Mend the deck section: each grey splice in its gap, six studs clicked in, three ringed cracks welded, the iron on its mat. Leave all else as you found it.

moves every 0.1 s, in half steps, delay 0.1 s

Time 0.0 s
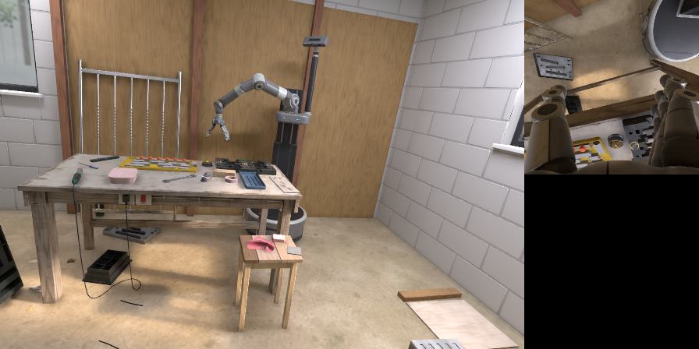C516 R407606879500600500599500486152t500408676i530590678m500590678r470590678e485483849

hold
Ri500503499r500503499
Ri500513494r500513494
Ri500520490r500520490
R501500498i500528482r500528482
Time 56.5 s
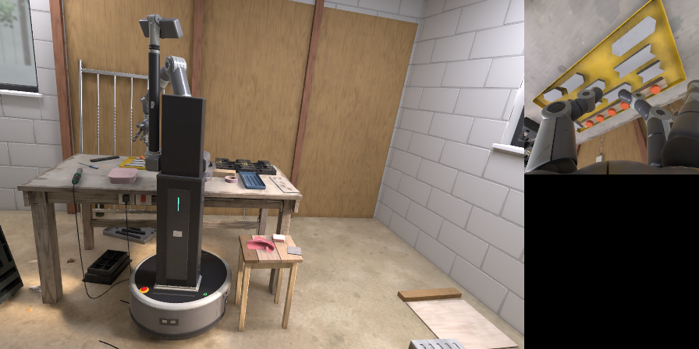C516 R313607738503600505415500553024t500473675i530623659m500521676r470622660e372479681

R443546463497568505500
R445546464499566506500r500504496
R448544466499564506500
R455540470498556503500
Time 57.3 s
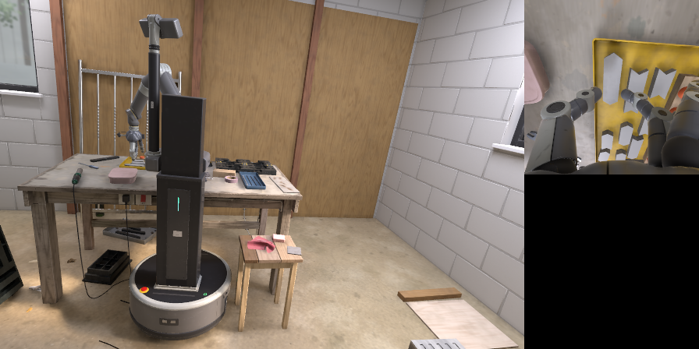C516 R293627725500600500481500598033t500471676i530624658m500527678r470621660e350490681

hold
Rr500503497
hold
R502500501500502500500
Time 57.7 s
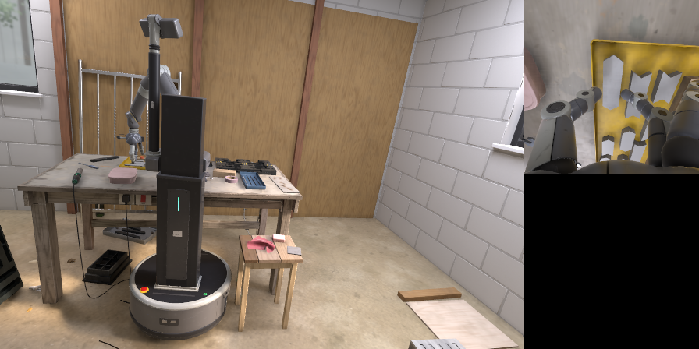C516 R293630725500600500481500598033t500471676i530624658m500527678r470620661e348492682

Rr500503497
hold
Rr500503497
Rr500503497
Rr500506495
hold
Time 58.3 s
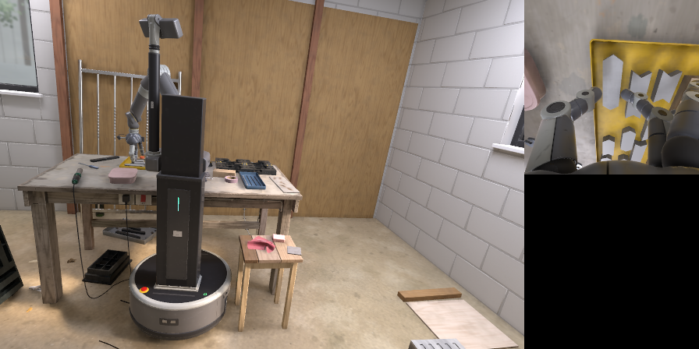C516 R293630725500600500482500598033t500471676i530624658m500527678r470618663e348491682

R500502500
R499516502
R500528504
R500528504
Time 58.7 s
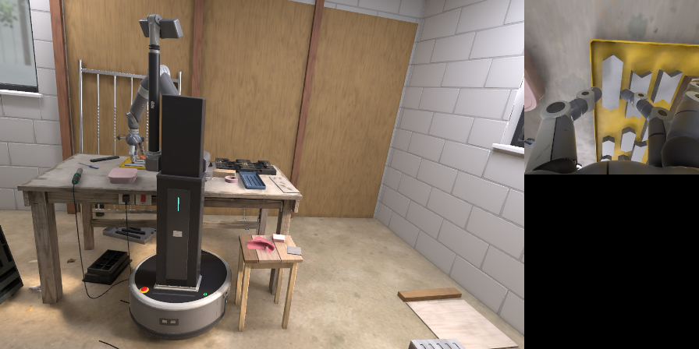C516 R293632726500600500482500598033t500471676i530624658m500527678r470624658e348492683

R501518503
R500508507
R500502512
R498500515
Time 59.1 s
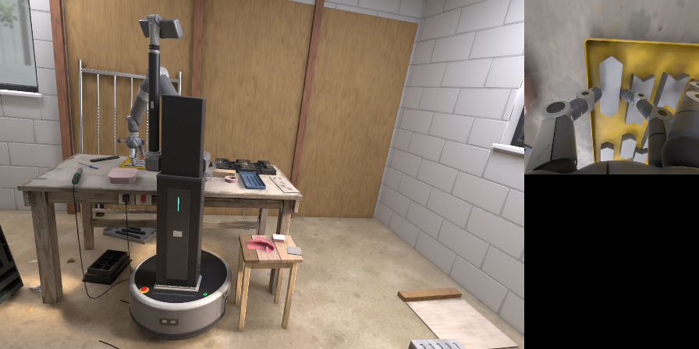C516 R293636727500600500482500598033t500471676i530624658m500527678r470624657e346495685

R496500514
hold
Rt500495500m500505500
R501502498t500494500m500507500
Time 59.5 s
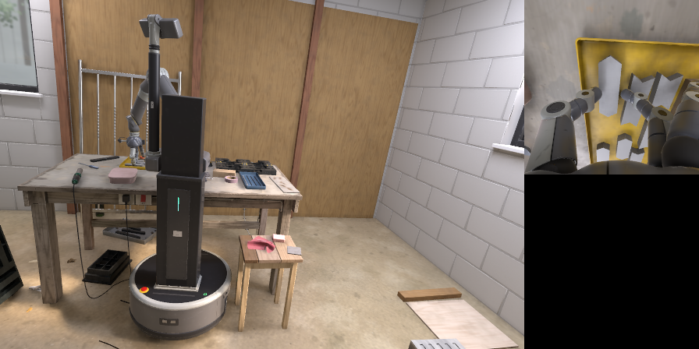C516 R292636729500600500482500598033t500471676i530624658m500527678r470624657e345496686

R502502497t500494500m500506500
R501502494t500497500
R501502494t500499500m500502500
R501506498t500501500m500501500
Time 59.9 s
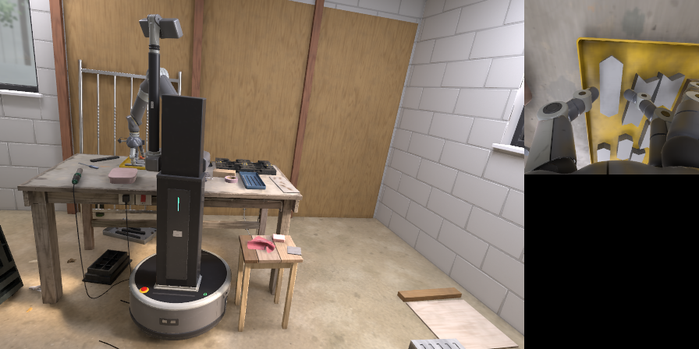C516 R293636729500600500482500598044t500465676i530624658m500533678r470624657e345495686

R500510500t500504500m500496500
R500510500t500505500m500495500
R500508500m500495500
Rt500505500m500495500
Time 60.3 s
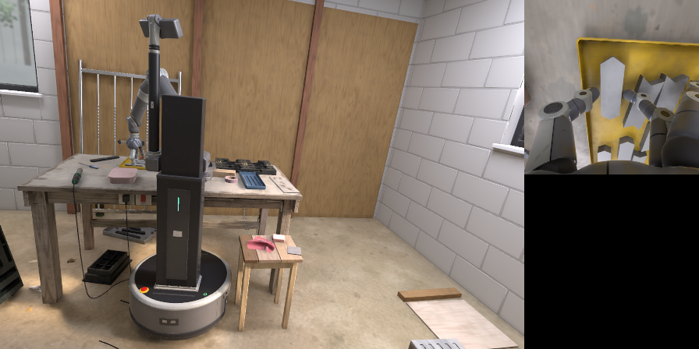C516 R293638728500600500482500598039t500468676i530624658m500530678r470624657e345496686

Rt500505499i500499500m500492498r500499500
Rt500512496i500497503m500482494r500496503
Rt500517494i500493506m500473490r500492506
R501494498t500515495i500492506m500477492r500492506
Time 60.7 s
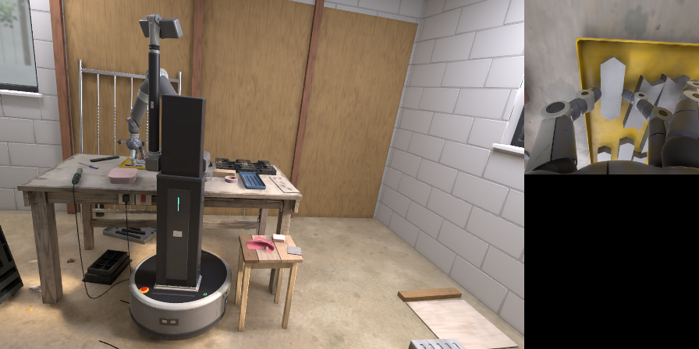C516 R293639728500600500482500598033t500470676i530621660m500527678r470622659e344497686

R503460499t500515495i500491507r500492506
R508428502t500514496i500492506r500492506
R536428517i500493505m500479493r500492505
R569450533i500496503r500492505
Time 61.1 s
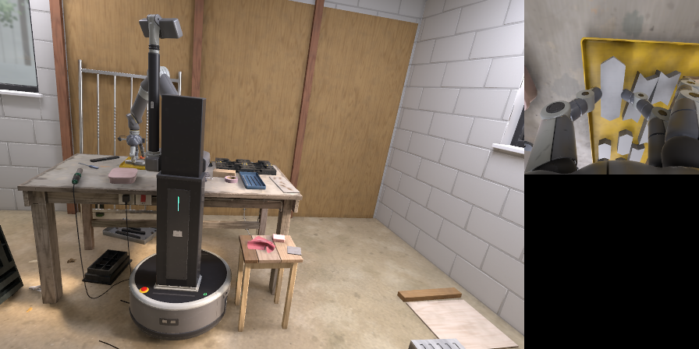C516 R293631728500600500482500598032t500471675i530612667m500526677r470613666e348492684

R590476541m500480493r500492505
R598492543t500513496r500492505
R599500544r500492505
R601500545r500491504
